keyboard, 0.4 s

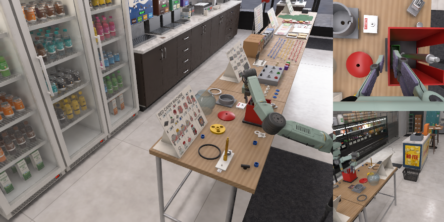R 540 854 1467, 20 94 28, 86 -3 -51, 22. Base. Camera 998, -2 53 85, 100 3 0

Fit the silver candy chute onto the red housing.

> d7 r39 w15 k4 q5 l1 z38
